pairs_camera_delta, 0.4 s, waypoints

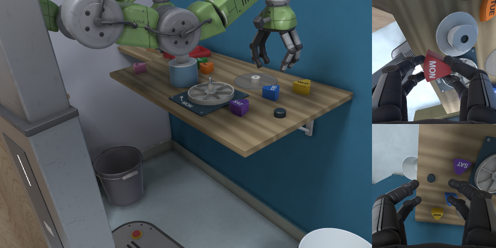R 238 -164 855, 9 87 49, -71 -29 64, 53, tips 18 -35 146, 18 34 147, -18 34 147, -18 -34 147. L -65 -267 1103, 9 86 50, 97 -18 14, 33, tips 19 25 146, 18 -24 146, -18 -23 146, -18 24 146. Base. Camera 463, -9 -87 -49

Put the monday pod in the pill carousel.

R: position x=+0 y=+0 z=+0 rotation rx=+0.1 ry=+0.0 rz=+0.0 grip=+1 thumb thumb_x=+0 thumb_y=+0 thumb_z=+0 index index_x=+0 index_y=+1 index_z=+0 middle middle_x=+0 middle_y=+1 middle_z=+0 ring ring_x=+0 ring_y=-1 ring_z=+0 | L: position x=+69 y=+46 z=-78 rotation rx=-2.3 ry=-16.8 rz=-9.5 grip=-15 thumb thumb_x=+0 thumb_y=-6 thumb_z=-2 index index_x=+0 index_y=+11 index_z=-3 middle middle_x=+0 middle_y=+11 middle_z=-3 ring ring_x=+0 ring_y=-11 ring_z=-3 | base forward=+0 left=+0 turn_left=+0.0
